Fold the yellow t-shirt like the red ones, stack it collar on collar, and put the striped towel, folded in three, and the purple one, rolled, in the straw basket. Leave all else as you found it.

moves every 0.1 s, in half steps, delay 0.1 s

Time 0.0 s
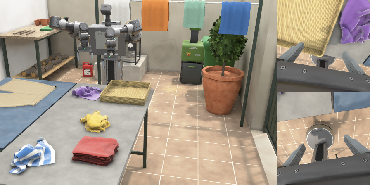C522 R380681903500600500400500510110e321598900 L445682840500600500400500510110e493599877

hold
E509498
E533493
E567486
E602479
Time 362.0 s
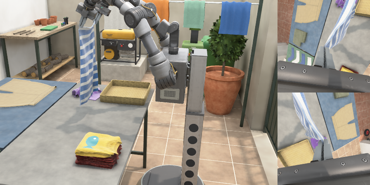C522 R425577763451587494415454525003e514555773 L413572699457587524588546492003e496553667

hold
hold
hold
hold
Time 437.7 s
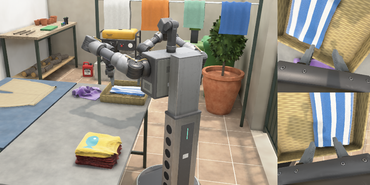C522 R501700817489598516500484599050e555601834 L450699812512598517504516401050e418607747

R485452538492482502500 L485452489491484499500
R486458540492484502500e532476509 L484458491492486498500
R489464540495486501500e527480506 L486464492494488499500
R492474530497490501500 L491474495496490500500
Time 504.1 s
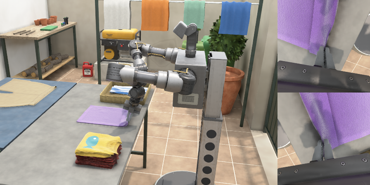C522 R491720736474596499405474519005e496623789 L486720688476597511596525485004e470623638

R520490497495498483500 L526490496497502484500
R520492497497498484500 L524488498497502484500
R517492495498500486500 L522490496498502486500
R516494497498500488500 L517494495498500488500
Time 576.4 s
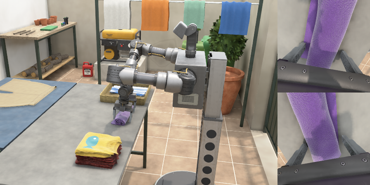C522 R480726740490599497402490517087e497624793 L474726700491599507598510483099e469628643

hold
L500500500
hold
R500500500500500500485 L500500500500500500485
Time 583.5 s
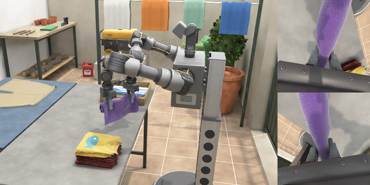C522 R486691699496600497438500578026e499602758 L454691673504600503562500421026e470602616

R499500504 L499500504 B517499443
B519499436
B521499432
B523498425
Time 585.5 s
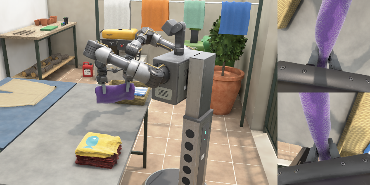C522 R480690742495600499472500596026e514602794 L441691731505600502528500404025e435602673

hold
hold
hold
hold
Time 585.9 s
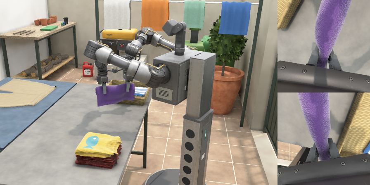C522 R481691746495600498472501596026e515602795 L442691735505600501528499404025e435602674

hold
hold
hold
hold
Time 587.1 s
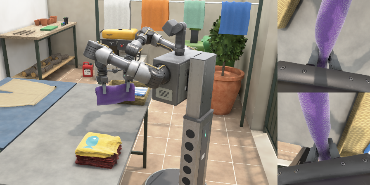C522 R481691744495600498472500596026e515602795 L442691733505600501528500404023e435602674

R500500500500500500500 L500500500500500500497
R500500500500500500497
L500500500500500500497
R500498500500500500497
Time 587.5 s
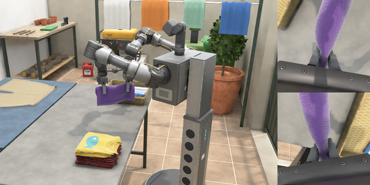C522 R481691744495600499473500596023e515602795 L441691733505600501528500404020e435602674

L500500500500500500497
R501500502500500500497
L500498500500500500497
R502500499500500500497
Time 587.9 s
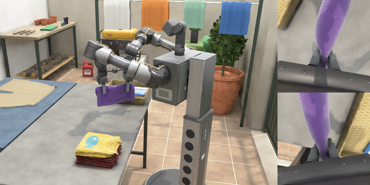C522 R481691745495600499473500596022e515602795 L441691733505600501528500404019e435602674

L500498500500500500497
hold
L502500499500500500497
hold
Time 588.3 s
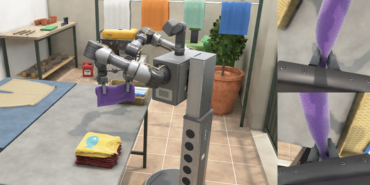C522 R481691744495600499473500596022e515602795 L441691733505600501528500404019e435602674

L500500500
hold
B500500499
B503500491
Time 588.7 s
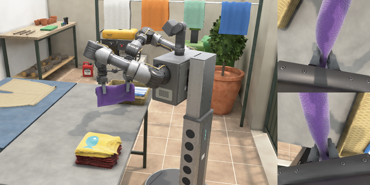C522 R481691744495600499473500596022e515602795 L441691733505600501528500404019e435602674

B508500477
R501500504 L501500504 B513500460
R499502508497500500497 B517499446
B520499435
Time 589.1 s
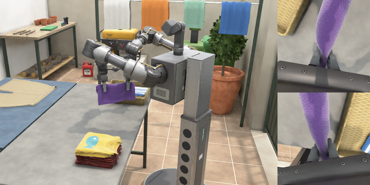C522 R482691756495600499482500598022e521602804 L442691749505600501518500402019e429602691

R501500504500500500500 L501500504498502501497 B522499429
R503498500 B523498427
R503498500500500500497 L503498500 B523498427
L503498500500500500497 B522498431
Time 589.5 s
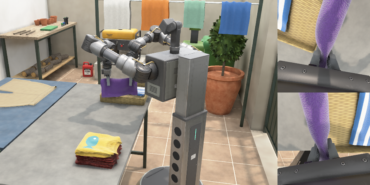C522 R488691781495600500503500600021e536602819 L448691783505600499496500400018e424602729

R502500501500500500497 B519499441
B516499452
R499498494500500500497 L499498494 B511499466
B506500482
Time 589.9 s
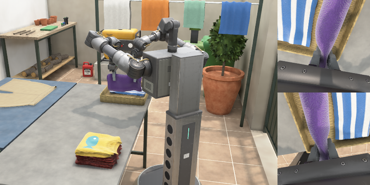C522 R496691798495600500518501598021e549602828 L456691805505600498482499402018e424602755

L498498495
R498498495 L498498495
hold
hold
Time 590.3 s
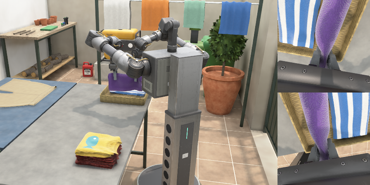C522 R496691798495600500518501598021e549602828 L456691805505600499481499402018e424602756

L501500503500500500500
hold
hold
hold
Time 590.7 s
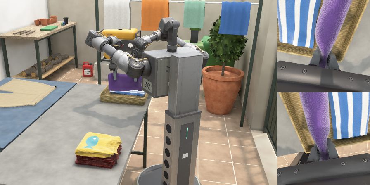C522 R496691798495600500518501598021e549602828 L456691806505600499482499402018e424602756

hold
hold
hold
hold
hold
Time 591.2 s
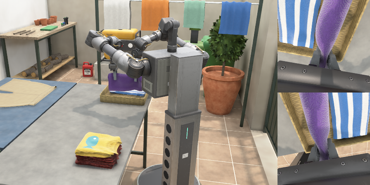C522 R496691798495600500518501598021e549602828 L456691806505600499482499402018e424602756

hold
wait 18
R500504500 L500504500
R500508500 L498508499
R497516501503498499500 L498516499503498499500
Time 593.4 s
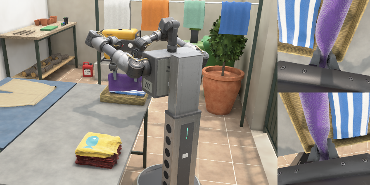C522 R496691798495600500518501598021e549603828 L456692806505600499482499402018e424602756

R497522501 L496522498
R497530501504498500500 L495530497503498499500
R497534501504498500500 L495534497503498499500
R498536499 L497534496504498500500
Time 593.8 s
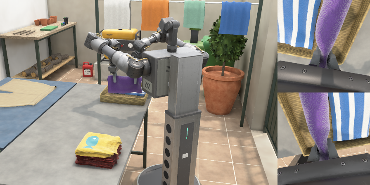C522 R495697798496600503516498599021e546606827 L455698805505600501484502401018e422607755

R498536499502498501500 L498534495503498499500
R500536496 L498536492
R499534493 L498536490
R499534488497500501500 L499534488497500501500
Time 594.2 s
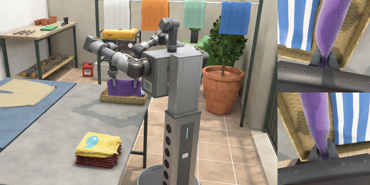C522 R495705798495600504516497599021e544612827 L455705804506600502485503401018e420612755

R497530485496500500500 L498530487
R497528480490500502500 L497526480490502502500
R495524475485500503500 L496524473485502503500
R495520470482500504500 L495522470482502504500
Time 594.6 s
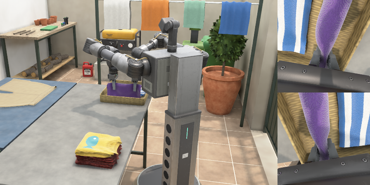C522 R494711793494600497515504599021e544618829 L454711800505600495484496401018e420615757

R496518469482500504500e507524513 L495518470482500504500
R495516470480500503500 L495514470480500503500
R496514473478498502500 L494514472478502502500e522502527
R496512478478498504500 L496514478478502504500
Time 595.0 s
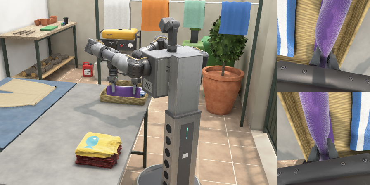C522 R493715787492598483515518597021e545624832 L453715793502598481484482403018e423617761

R497512480475498505500 L499512481478502504500
R498510483475500505500 L499510481476502503500
R499510481476500503500 L497510480476502503497
R498510483478498504500 L498510483475502505500e541506542
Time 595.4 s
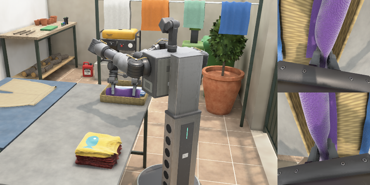C522 R492717783490594467513534593021e550631837 L452717790500594465483466407018e428619768

R497510485478498504500 L497510485475502505500e546498542
R499510486475498505500 L498510487475502505500e547506543
R500510487475498505500 L499510488478500504500e543514539
R499510488475500505500 L498510487478500504500e549512540
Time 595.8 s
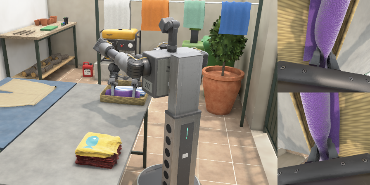C522 R492719780488586451511550586021e554639840 L452719787497587450484450415018e437620776

R498510487476500503500 L496510486476502503500e554510540
R498508490480498503500 L498508490478502504500e553514537
R499506493482498504500 L500506491482502504500e542524531
R500506496487500502497 L499504493487500502500e528518519
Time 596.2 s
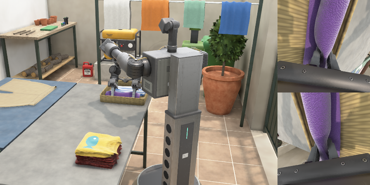C522 R492721778486578439509562578021e558647842 L451721785494578438485438423018e447623783

R500504496490500502500 L500504496492500502500
L499502497
hold
hold
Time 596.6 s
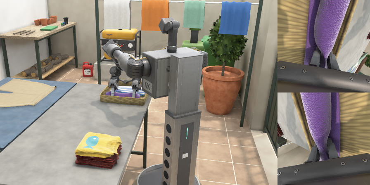C522 R491722778485575436508566575021e559649842 L451721784494576435485435425018e449624785

hold
R500500500
L500500500498500499500
hold
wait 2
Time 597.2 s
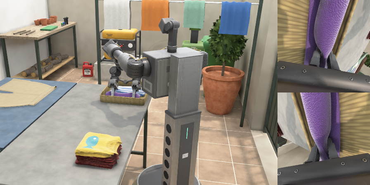C522 R491722778486575436508566575021e559649842 L451722784494576435485435426018e449625785

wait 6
R501496503500500500505 L501496503500502500508
R502492505500498500513 L502494505499502502516
R502490505 L502492505
R501492507500500500520 L502494505500500500511
R501494507 L501492507
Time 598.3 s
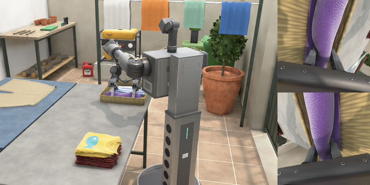C522 R492720779486575436508565575041e559647843 L451720785493575435485434426041e451624786

R502492508500500500512 L502492508500500500512
R502490508 L503492511
R503490511500500500512 L503490511500500500512
R503490511 L503490511
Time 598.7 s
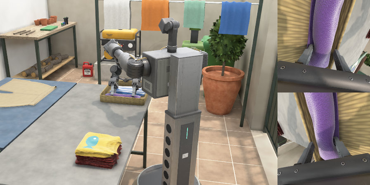C522 R492719781486575436508565575063e560646843 L452719787493575435485435426063e453623786

R501490512500500500512 L502490510500500500512
R501490512 L502490510
R501490512500500500503 L502488510
R502488510 L502488510
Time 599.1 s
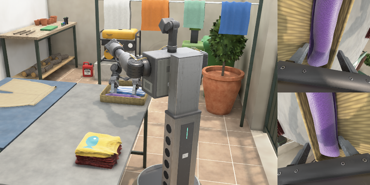C522 R492717783486575436508565575083e561644844 L452717789493575435485435426080e455622787

R502486508501500498507 L502486510500500500510e515488506
R503476511503500499500 L502476513503500499500
R503464515504500500505 L502464517505500498505
R502452517510500498500 L503452515510500498500e499448488
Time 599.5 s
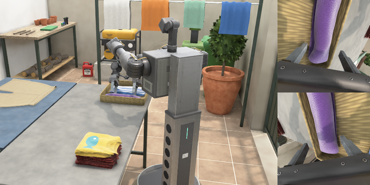C522 R493713786486576437509565576095e562640845 L453713792493576436484435425095e457618788

R503444515515500497505 L504444514514500499505e490430477
R503438511517500498500 L503438511517498498500e479426466
R502438508517502498504e498428492 L503438511518498496503e472436463
R503440511520502497500 L502438513518498496500
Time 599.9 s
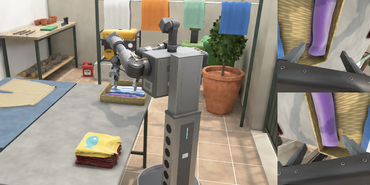C522 R493701789487582445509556582104e562627844 L453701795495582444484444419103e453604781

R505440512520500497503 L504440514520500497503
R507442513520500497500 L507442513520500497500
R508442511520500497500 L510442512520498497503
R508446511518502496500 L510444512518498496500
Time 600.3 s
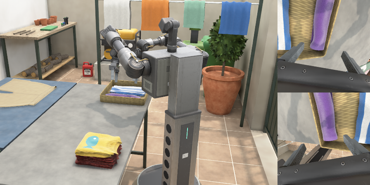C522 R494688791489590457511544589107e561613841 L454689798497590456483456412109e448593772

R509454509515500497503 L510454507515498497500
R508468506510500498500 L506468506510500498500
R504480505505500498500 L504480505505500498500
R503492504503500499500
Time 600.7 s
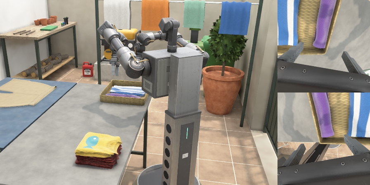C522 R496680793490594466513535593110e561605839 L456680799499594465483465408109e445587767

hold
hold
hold
hold
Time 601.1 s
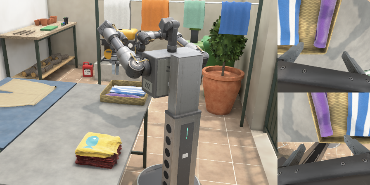C522 R496679793490594467513534593110e561604838 L456679799499594465483466408109e445587767

hold
hold
hold
hold
